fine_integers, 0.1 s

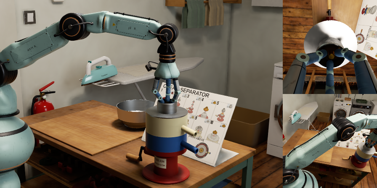R 381 -549 304, 0 1 -100, 90 -45 0, 22, tips 0 -16 147, 18 11 146, -18 11 146. Base. Camera -715 -1511 721, 68 68 -26, 71 -71 0
38116,-54907,30386,-26688,-16529,-104,2231,0,-1626,14672,1779,1073,14584,-1752,1052,14567,0,0,0

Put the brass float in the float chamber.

38115,-54906,31586,-26682,-16523,-95,2673,0,-1726,14672,1979,1173,14684,-1952,1052,14667,3,0,0
